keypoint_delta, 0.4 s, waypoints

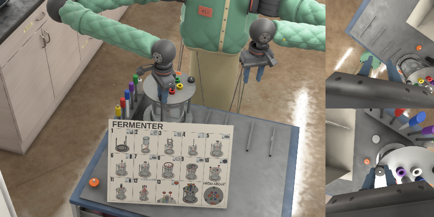R 25 1092 1234, 0 100 -1, -40 1 92, 26. L 356 1015 1260, 0 100 0, -98 0 -22, 40. Base. Camera 1304, 2 68 73, 100 -2 0

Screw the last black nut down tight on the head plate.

R501500501473501486527501515 L500500500500500500500500500 B500500500
